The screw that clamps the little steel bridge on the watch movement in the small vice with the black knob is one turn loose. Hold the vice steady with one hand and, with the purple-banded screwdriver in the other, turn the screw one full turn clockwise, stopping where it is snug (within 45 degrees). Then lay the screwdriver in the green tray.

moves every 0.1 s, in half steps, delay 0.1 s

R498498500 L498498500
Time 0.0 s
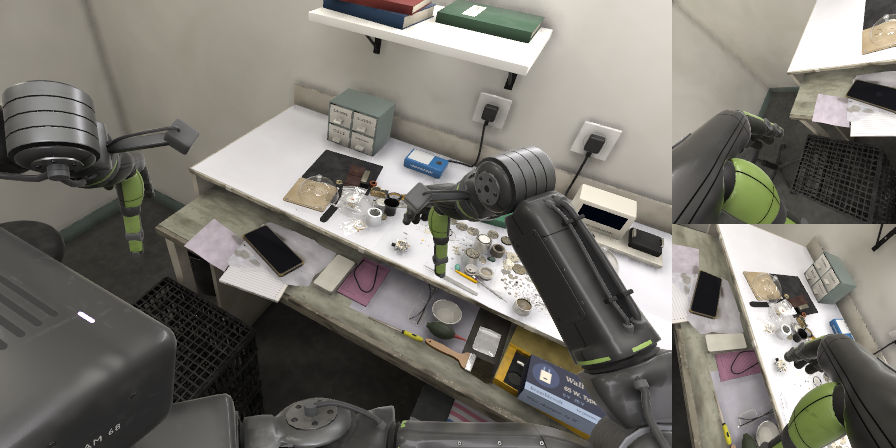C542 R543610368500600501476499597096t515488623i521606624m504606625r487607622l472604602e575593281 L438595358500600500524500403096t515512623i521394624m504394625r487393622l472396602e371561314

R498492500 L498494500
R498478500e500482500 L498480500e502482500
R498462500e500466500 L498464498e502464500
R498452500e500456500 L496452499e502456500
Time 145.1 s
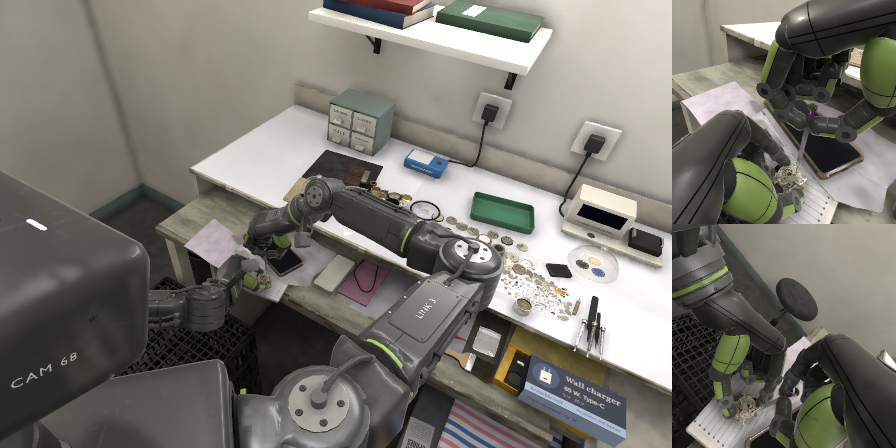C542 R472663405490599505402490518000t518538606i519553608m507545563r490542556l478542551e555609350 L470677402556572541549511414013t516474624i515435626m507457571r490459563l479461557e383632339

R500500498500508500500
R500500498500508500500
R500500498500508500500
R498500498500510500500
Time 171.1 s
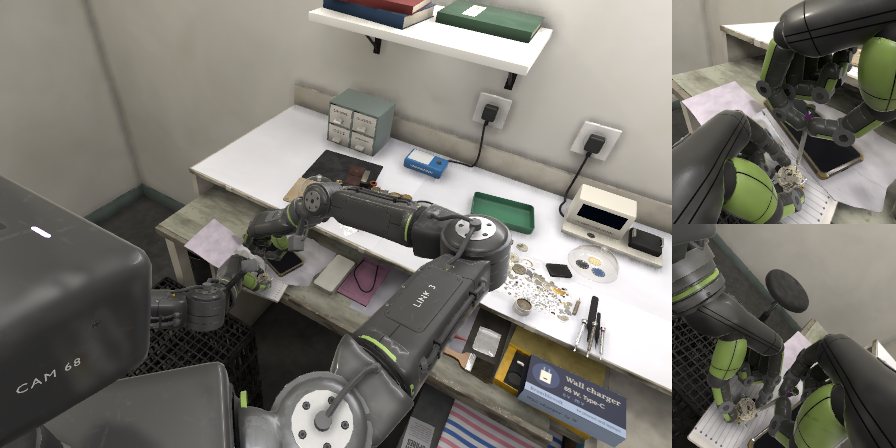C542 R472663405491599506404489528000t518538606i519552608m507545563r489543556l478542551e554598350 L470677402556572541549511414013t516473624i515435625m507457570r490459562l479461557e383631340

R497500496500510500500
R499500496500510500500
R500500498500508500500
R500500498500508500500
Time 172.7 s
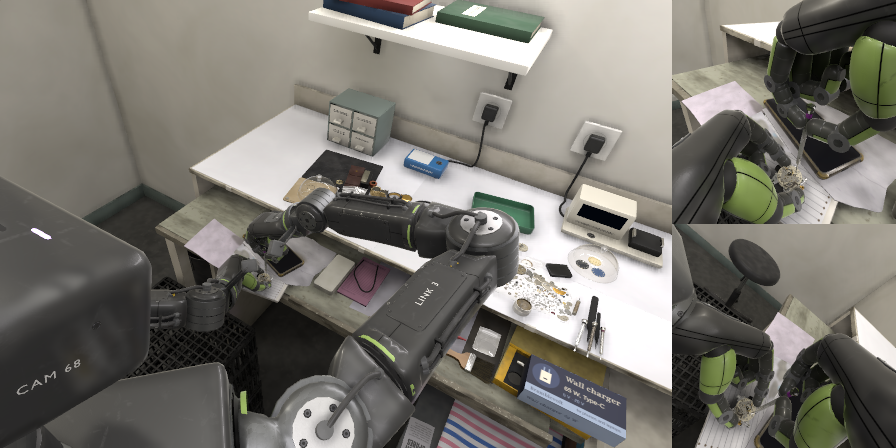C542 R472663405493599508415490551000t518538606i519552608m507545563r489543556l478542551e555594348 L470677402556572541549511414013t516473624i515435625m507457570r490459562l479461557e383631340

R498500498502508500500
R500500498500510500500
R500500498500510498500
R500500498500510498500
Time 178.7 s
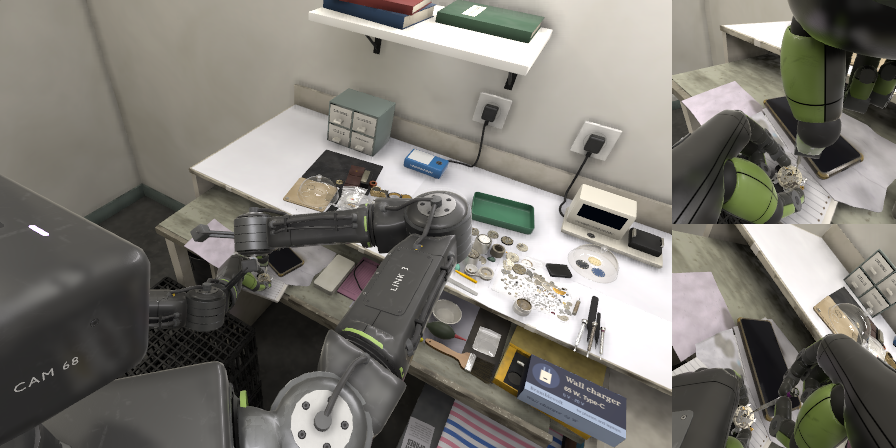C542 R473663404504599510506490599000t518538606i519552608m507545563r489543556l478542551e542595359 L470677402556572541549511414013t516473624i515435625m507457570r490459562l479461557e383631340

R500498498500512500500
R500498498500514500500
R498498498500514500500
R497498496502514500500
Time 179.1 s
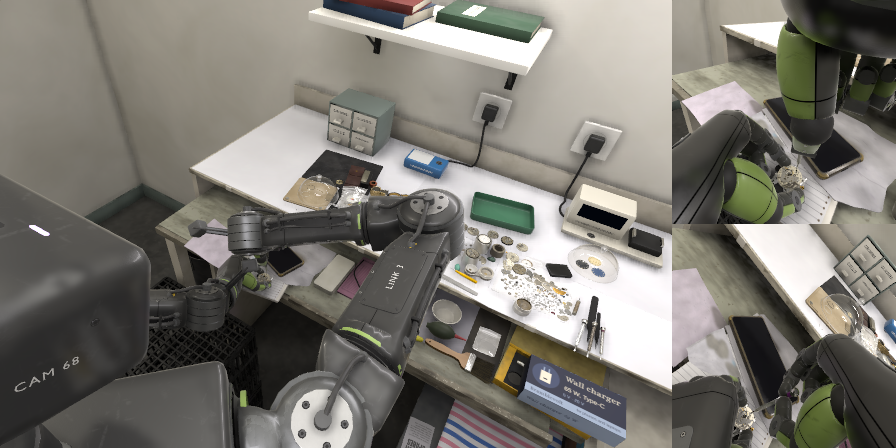C542 R473663404504599509515490598000t518538606i519552608m507545563r489543556l478542551e540595360 L470677402556572541549511414013t516473624i515435625m507457570r490459562l479461557e383631340

R499500496502514498500
R500500498500514498500e483492507
R498498498500514500500
R500498498500514500500
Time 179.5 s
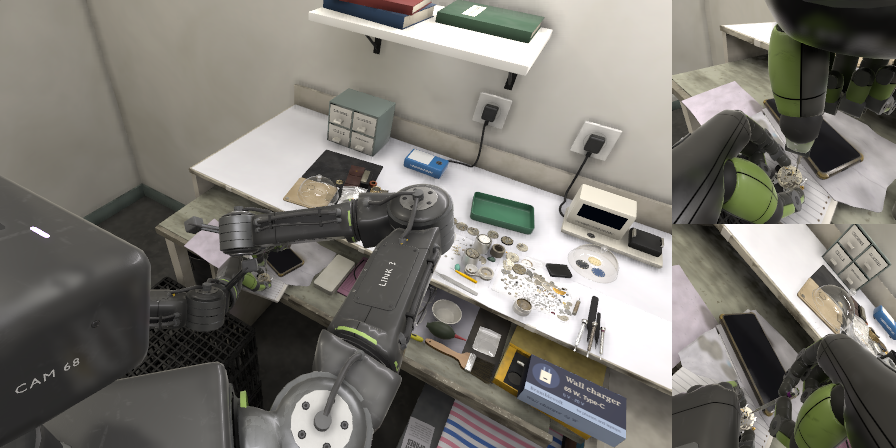C542 R473663404506599509526490596000t517538606i519552608m507545563r489543556l478542551e536594362 L470677402556572541549511414013t516473624i515435625m507457570r490459562l479461557e383631340

R500498498500514500500
R500498498500514500500
R497498496500512500500
R497498496500512500500
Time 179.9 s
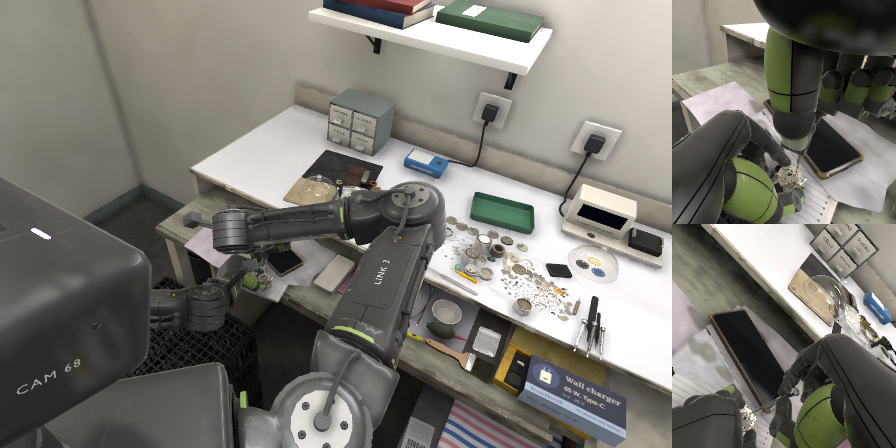C542 R473663404506599508536490593000t517538606i519552608m507545563r489543556l478542551e534595363 L470677402556572541549511414013t516473624i515435625m507457570r490459562l479461557e383631340

R498500498500514500500
R500500498500514498500
R500498498500514498500
R500498498500514500500
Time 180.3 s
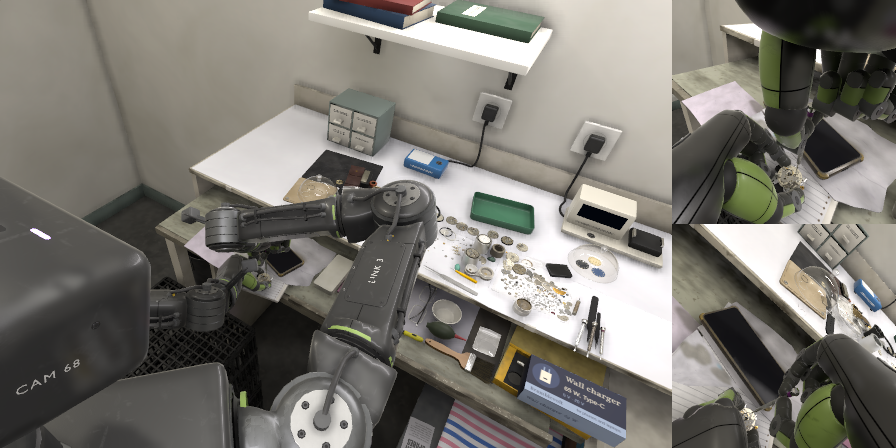C542 R473663404508599507545490589000t517538606i519552608m507545563r489543556l478542551e531595365 L470677402556572541549511414013t516473624i515435625m507457570r490459562l479461557e383631340

R497498496500514500500
R499498496502512500500
R500500498502508500500
hold
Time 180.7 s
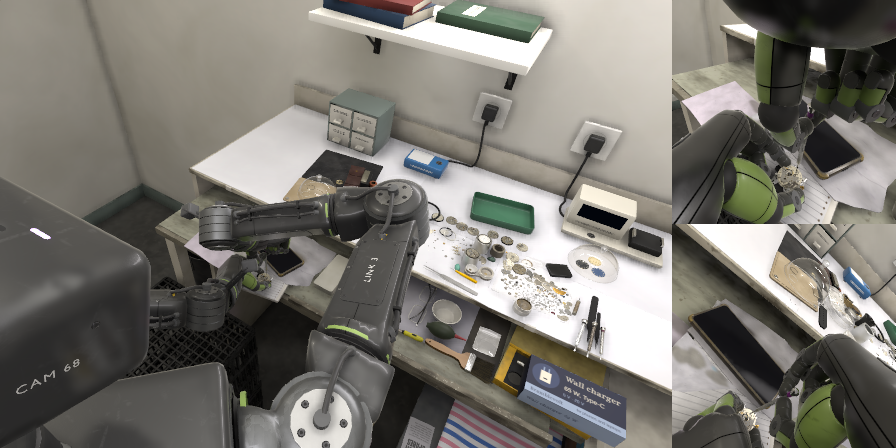C542 R473663404508599507553490584000t517538606i519553608m507545563r489543556l478542551e529596365 L470677402556572541549511414013t516473624i515435625m507457570r490459562l479461557e383631340

hold
hold
R497498496
hold
hold
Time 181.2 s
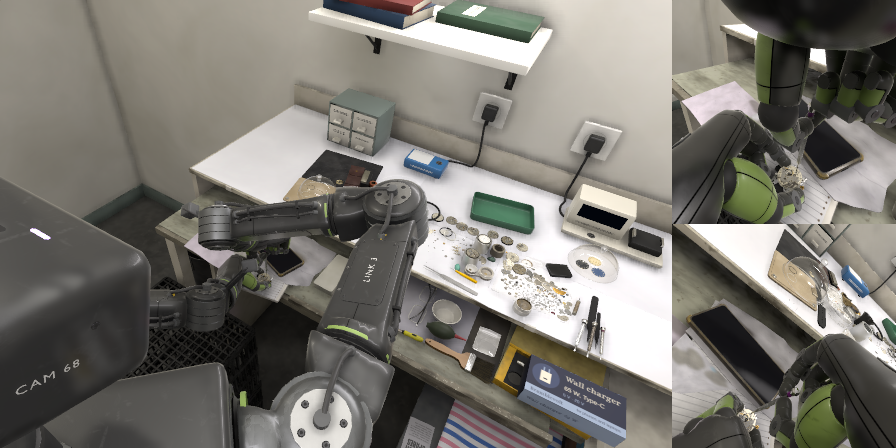C542 R473663404508599507553490584000t517538606i519552608m507545563r489543556l478542551e528596366 L470677402556572541549511414013t516473624i515435625m507457570r490459562l479461557e383631340

R499498496
hold
R500498498500502500500
hold
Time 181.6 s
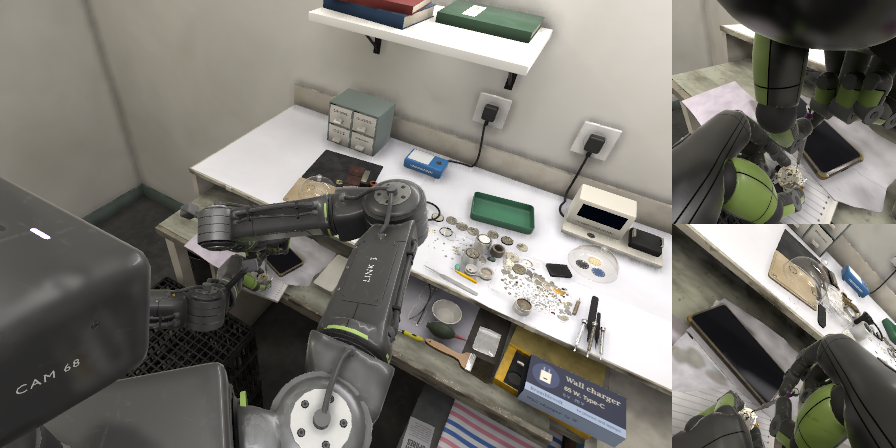C542 R473663404508599507553490584000t517538606i519552608m507545563r489543556l478542551e528596365 L470677402556572541549511414013t516473624i515435625m507457570r490459562l479461557e383631340

hold
R497500496500502500500
R497500496500504500500
R500498498500506500500
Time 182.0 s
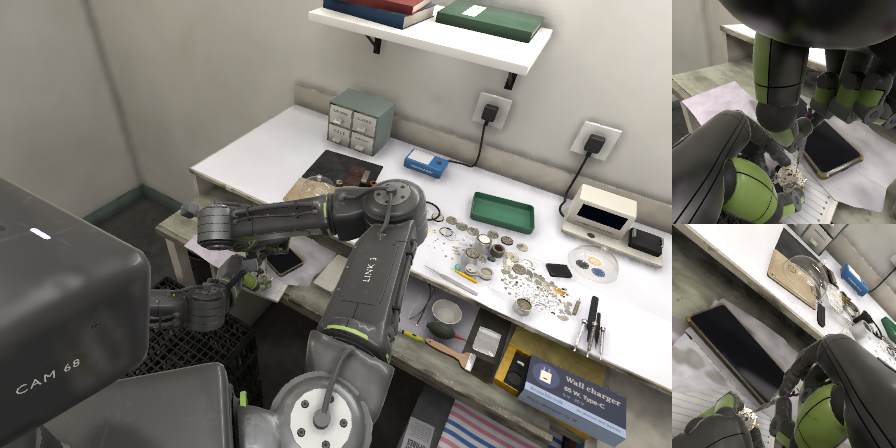C542 R473663404508599507554490583000t517538606i519552608m507545563r489543556l478542551e528596366 L470677402556572541549511414013t516473624i515435625m507457570r490459562l479461557e383631340

R500498498500508500500
R500498498500510500500
R497498496500510500500
R497498496500510498500
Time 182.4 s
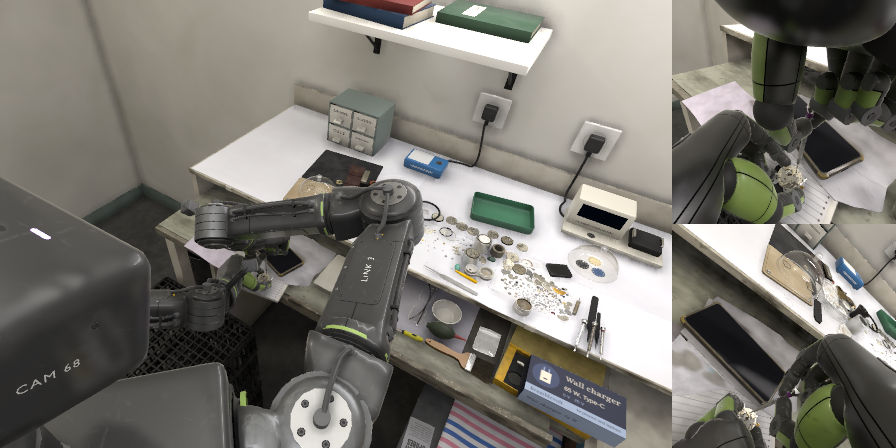C542 R473663404508599506560490580000t517538606i519552608m507545563r489543556l478542551e526597366 L470677402556572541549511414013t516473624i515435625m507457570r490459562l479461557e383631340

R498498498500510498500
R500498498500510500500
R500500498500510500500
R499500496500510500500
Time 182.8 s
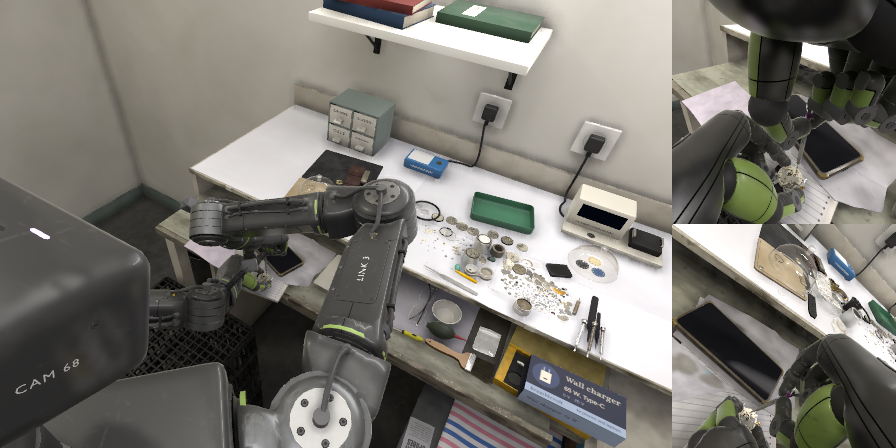C542 R473663404509599505566490575000t517538606i519552608m507545563r489543556l478542551e524597367 L470677402556572541549511414013t516473624i515435625m507457570r490459562l479461557e383631340

R497498496500510500500e488494502
R498498498500508500500e488490502
R500498498500508500500e488490502
R500500498502510500500e488490502
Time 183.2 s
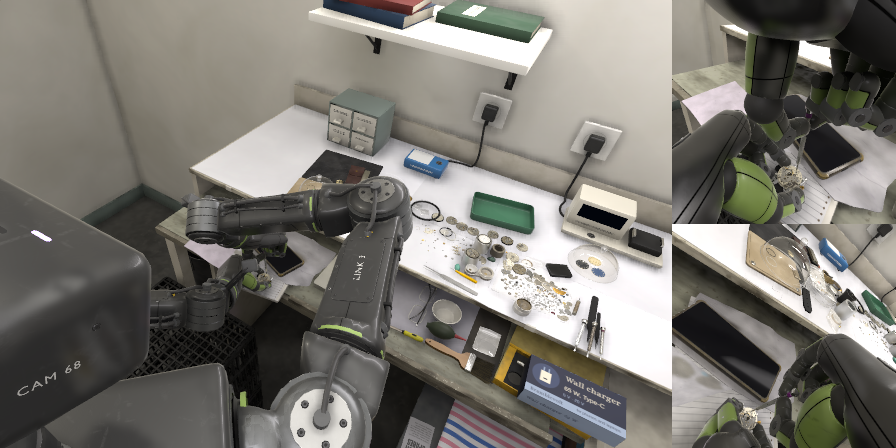C542 R473663403509599504571491570000t517538606i519553608m507545563r489543556l478542551e522596367 L470677402556572541549511414013t516473624i515435625m507457570r490459562l479461557e383631340

R499500496500510500500
R499498496500510500500
R500498498500510500500e490498502
R498500498500510500500e488494502
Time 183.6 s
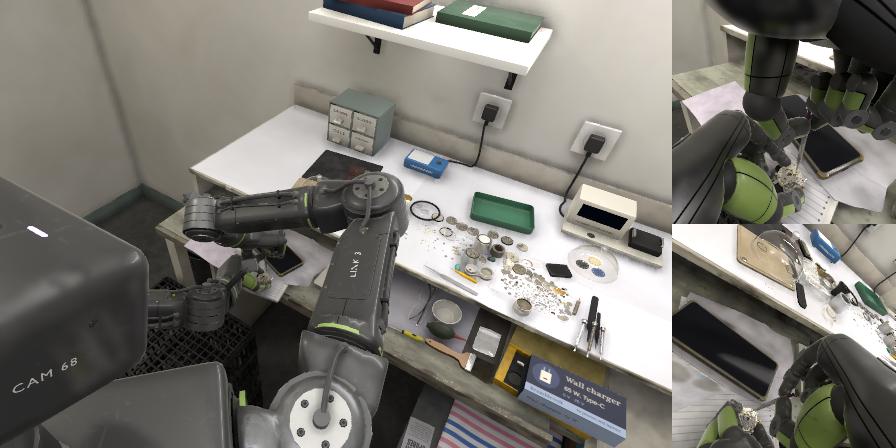C542 R473663403509599504575490565000t517538606i519553608m507545563r489543556l478542551e521595368 L470677402556572541549511414013t516473624i515435625m507457570r490459562l479461557e383631340

R498498498500510500500e484488501
R498498498500510498500e484488501
R499498496500508498500
hold
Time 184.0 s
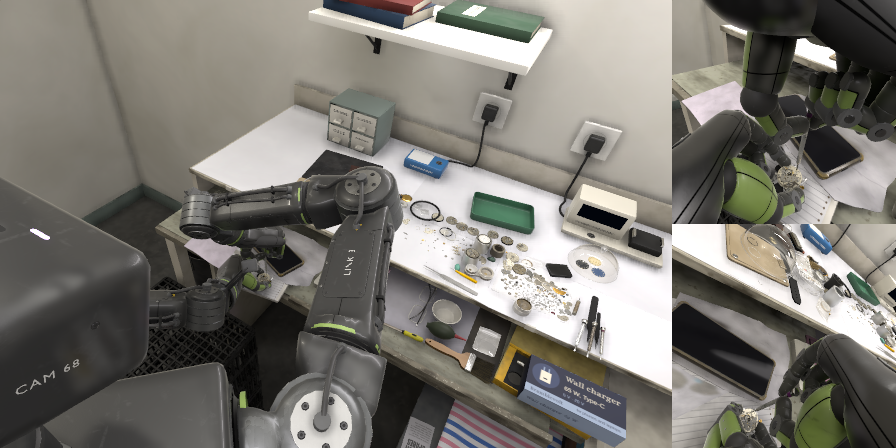C542 R473663403510599503580490559000t517538606i519552608m507545563r489543556l478542551e517593368 L470677402556572541549511414012t516473624i515435625m507457570r490459562l479461557e383631340

R500500498500502500500
hold
hold
R498496498
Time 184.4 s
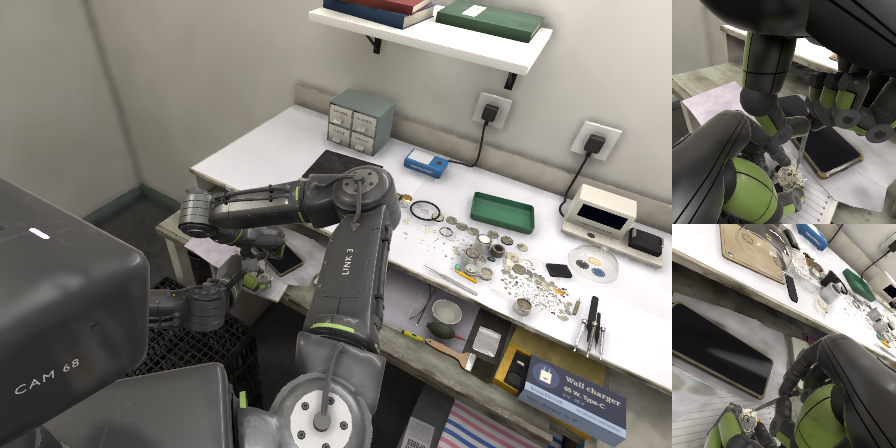C542 R473663403510599503581490558000t517538606i519552608m507545563r489543556l478542551e517593368 L470677402556572541549511414013t516473624i515435625m507457570r490459562l479461557e383631340

R498494498e498490498
R498490498
R499484496 Lt500497500i500502500
R499472496e501476496 Lt500499500i500501500
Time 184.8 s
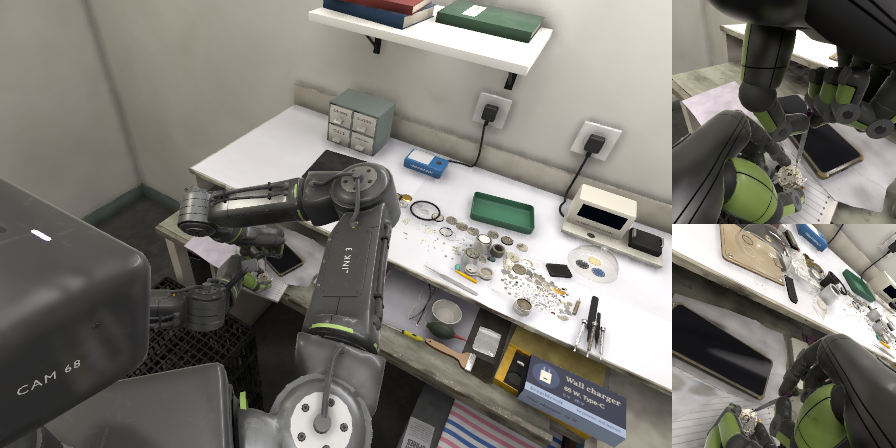C542 R473661403510599503581490558000t517538606i519553608m507545563r489543556l478542551e517591368 L470677402556572541549511414013t516473624i515435626m507457570r490459562l479461557e383631340

R502458498e498460492 Lt500501500i500499500
R504448501t502505497e506462491 Lt500504500i500497500
R511442502e514468489 Lt500505500i500495500
R520436506e519462484 Lt499508500i500492500m500500502r500500502l500500501
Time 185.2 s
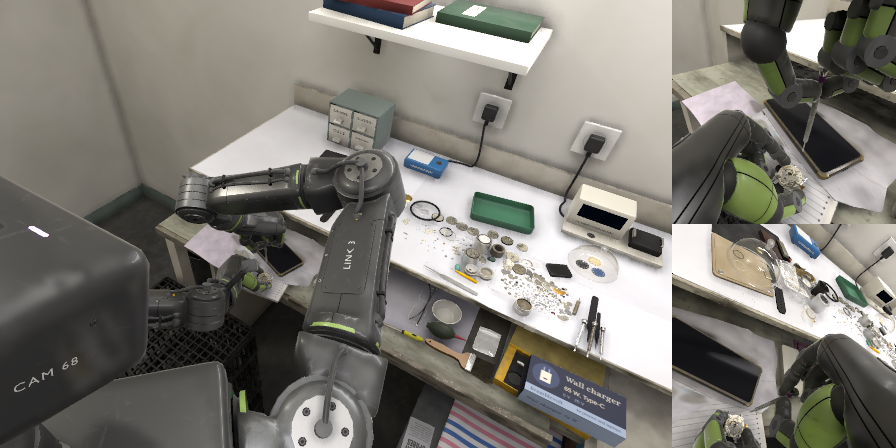C542 R474653404510599503581490558000t518538606i519553608m507545563r489543556l478542551e517585367 L470677402556572541549511414016t516476625i515432626m507457570r490459562l479461557e383631340

R526434507e520450478 L500496498t499508500l500500502
R533434510e526456476 L499486496t498507500m499500503r500500502
R537436513e534466477 L497476495t498505500r500500502l500500502
R548448515500500500500e540480478 L496470491500498500500t499499500m500500502
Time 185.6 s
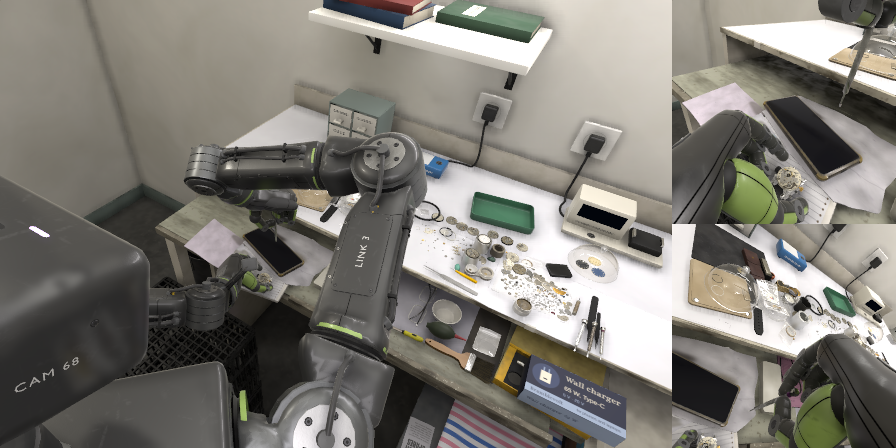C542 R482638407510599503581490558000t518538606i519553608m507545563r489543556l478542551e525574361 L470675402556572541549511414028t515484624i515425626m506457573r490459565l478461559e383630340

R558460517e547490478 L493468487498496500500t500493500i500505500
R569472521e553500477 L486472480496492499500
R576480524e555506477 L480476471495486497500t500494500
R578488525e553510477 L472490461491478498500i500504499
